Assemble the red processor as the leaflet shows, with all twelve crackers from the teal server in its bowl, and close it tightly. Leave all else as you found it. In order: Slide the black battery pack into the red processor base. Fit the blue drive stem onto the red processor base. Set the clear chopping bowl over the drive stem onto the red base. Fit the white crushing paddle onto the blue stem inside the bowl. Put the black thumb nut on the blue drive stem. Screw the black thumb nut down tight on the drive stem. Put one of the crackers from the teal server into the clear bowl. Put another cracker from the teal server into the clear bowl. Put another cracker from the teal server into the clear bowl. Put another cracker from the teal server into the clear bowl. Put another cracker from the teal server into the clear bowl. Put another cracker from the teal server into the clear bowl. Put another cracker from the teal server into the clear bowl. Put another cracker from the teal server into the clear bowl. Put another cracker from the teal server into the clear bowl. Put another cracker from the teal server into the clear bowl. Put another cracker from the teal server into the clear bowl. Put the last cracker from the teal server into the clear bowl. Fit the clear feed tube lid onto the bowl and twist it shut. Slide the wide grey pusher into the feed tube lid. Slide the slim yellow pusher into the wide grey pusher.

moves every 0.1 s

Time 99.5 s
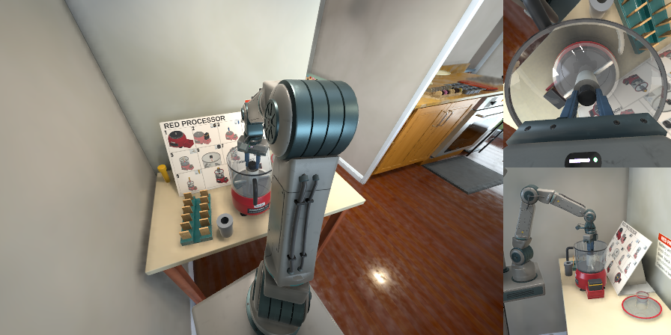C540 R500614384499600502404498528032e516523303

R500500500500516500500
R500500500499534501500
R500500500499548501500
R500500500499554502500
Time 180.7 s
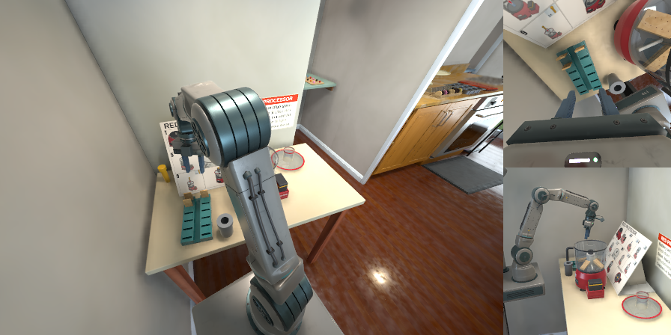C540 R443610370499599483600500493044e490528308

R461539499507489500500
R465544499507490501500
R473548499507490501500
R478551500506489501500
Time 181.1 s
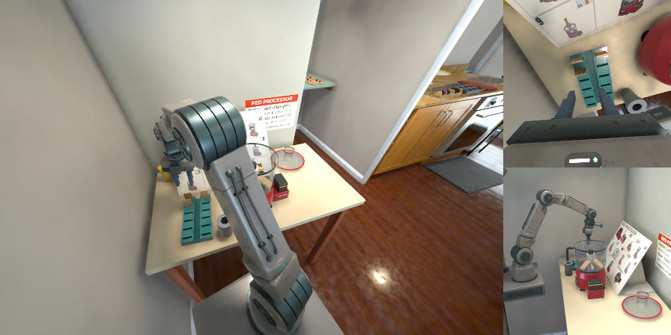C540 R430628370501600492600500508044e481532311

R485552501506490501500
R490549501506491501500
R495537500505493501500
R498524500503495501500
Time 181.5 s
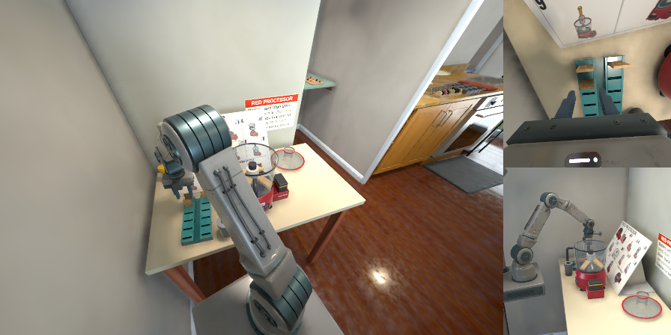C540 R426646370501600499598500520044e474537315

R500512500
hold
hold
hold
hold
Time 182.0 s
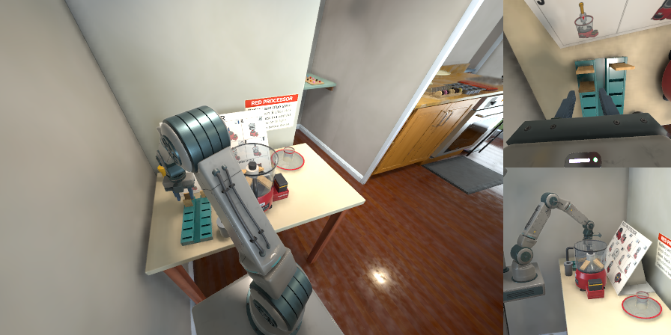C540 R426648370500600500598500521044e473538316

R500507501
R500514502500499500500
R500515501
R500511501
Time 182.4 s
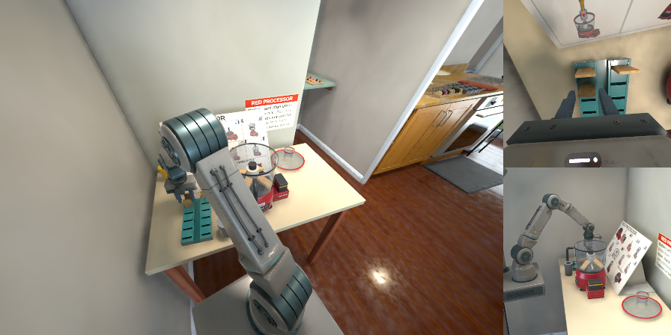C541 R426653370500600500598500522044e472540318

hold
hold
hold
R500500500501500500488
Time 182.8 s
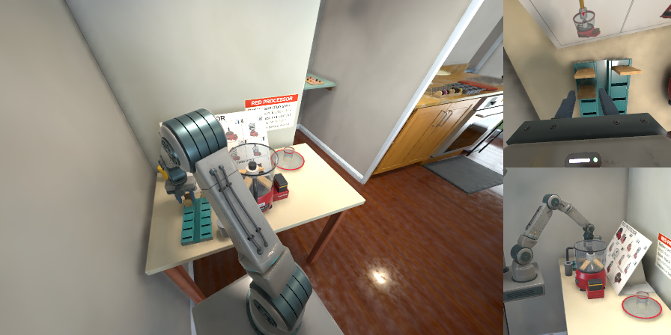C540 R426653370500600500598500522044e472540318

R500500500
hold
hold
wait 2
R500487500
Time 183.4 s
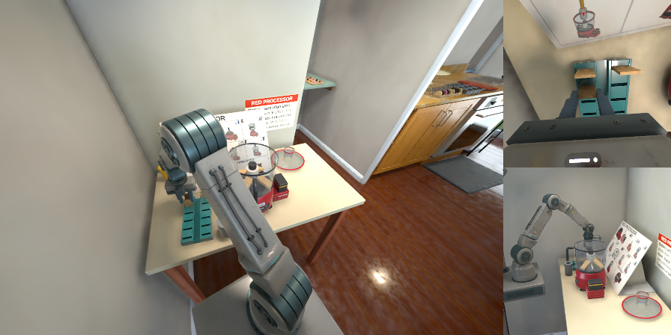C540 R426653370500600500598500522034e472540318

R501474500500501500500
R506465502501503500500
R512464504502505500500
R517458506504507501500
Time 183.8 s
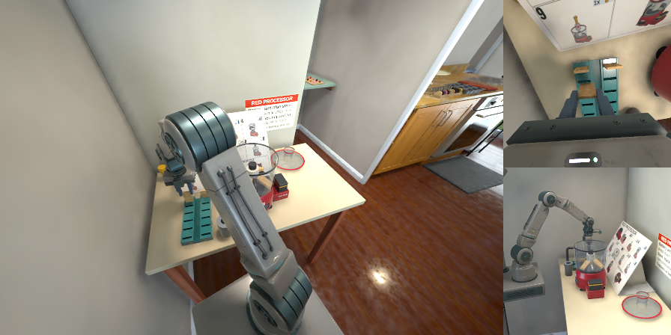C540 R429639372500600502599500517034e477535313

R522452507505508501500
R525448508505509501500
R526448510505509500500
R528449511505509500500
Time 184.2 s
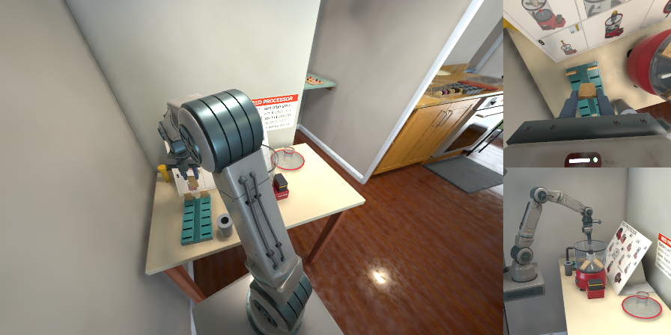C540 R439618375500599510600500504034e487528304

R530450510505509500500
R533452511505509500500
R534453512505509499500
R537456513505509499500
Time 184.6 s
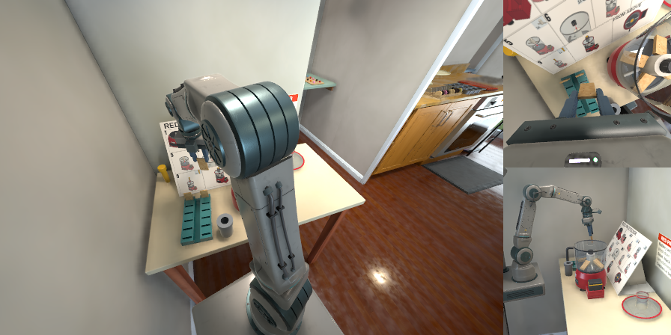C540 R453599379502598517600500492034e497523297

R539458513505510499500
R543462514505510499500
R546467515505509499500
R550477517505509499500
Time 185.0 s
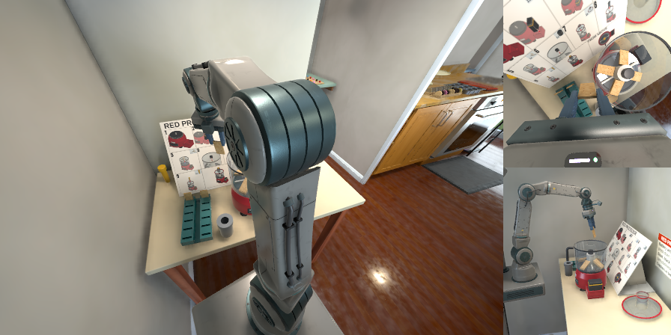C540 R471584385505597524598500478034e504521292

R553489518506509499500
R553506518506509498500
R550521517505509498500
R544534515505509498500
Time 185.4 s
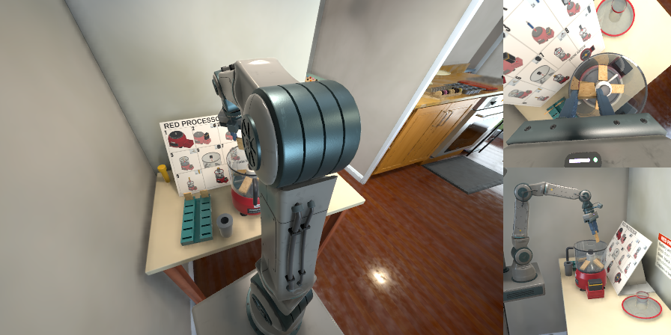C540 R492588392511595530594500466034e509521290

R538542513505510498500
R533547510505510498500
R529547509505509497500
R521542508504507498500
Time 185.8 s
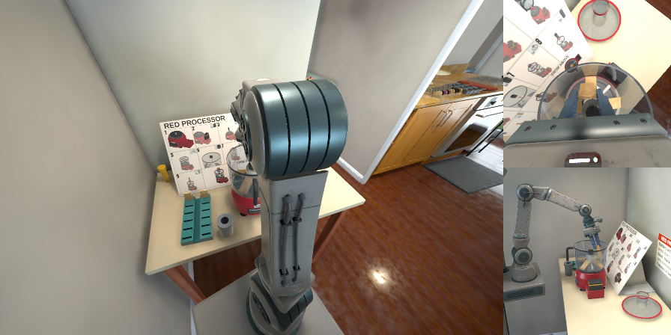C540 R505606396518592535589500454034e508521293

R514534505503505498500
R508526502
R503520500
R500512500
